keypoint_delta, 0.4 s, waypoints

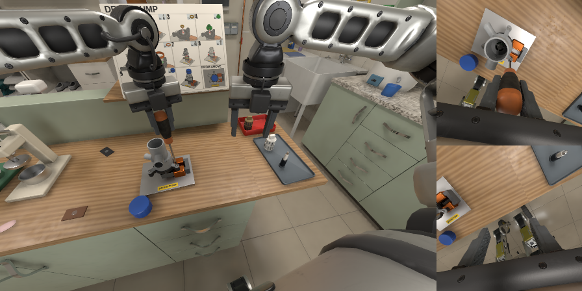R 77 221 279, 0 100 0, 100 0 -7, 66. L -147 239 318, -2 100 1, 87 2 50, 29. Base. Head -20 44. Camera 473, 0 69 72, 100 0 0

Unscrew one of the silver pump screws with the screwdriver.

R500500500 L500505499477500477523501530 B500500500 E501500
